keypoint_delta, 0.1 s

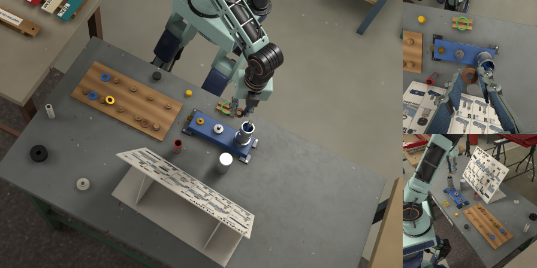R 274 1257 643, -2 100 1, 100 2 -1, 31. Base. Camera 1495, 11 91 40, 99 -12 0

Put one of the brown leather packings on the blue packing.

R533503488510500498493500498
